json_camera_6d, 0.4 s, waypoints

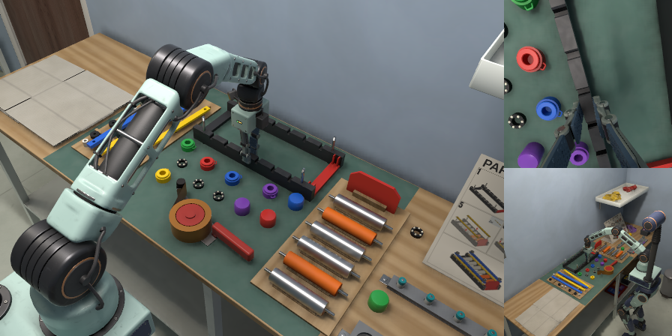R -6 -41 1281, -1 70 72, 60 -57 56, 20. Base. Camera 924, 2 -71 -70
{"arm": {"position": [-0.006, -0.041, 1.281], "rotation": [-0.796, -0.439, 0.416, 0.605, -0.566, 0.560], "gripper": 0.020}, "base": [0.000, 0.000, 0.000]}

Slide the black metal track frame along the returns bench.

{"arm": {"position": [-0.008, -0.040, 1.278], "rotation": [-0.796, -0.436, 0.419, 0.605, -0.550, 0.576], "gripper": 0.032}, "base": [0.000, 0.000, 0.000]}
